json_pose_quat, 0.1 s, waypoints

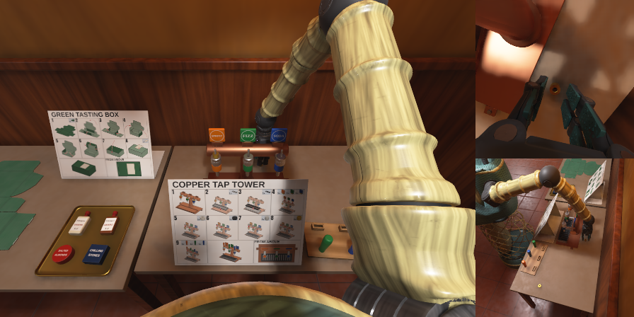R 758 -432 766, 0 1 -100, 97 -23 0, 37. Base. Camera 126 -34 1475, 66 -29 -69, -40 -92 0
{"arm": {"position": [0.758, -0.432, 0.766], "rotation": [0.001, -0.785, -0.620, -0.002], "gripper": 0.037}, "base": [0.000, 0.000, 0.000]}

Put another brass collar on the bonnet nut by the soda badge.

{"arm": {"position": [0.758, -0.431, 0.742], "rotation": [0.000, -0.787, -0.617, 0.002]}}
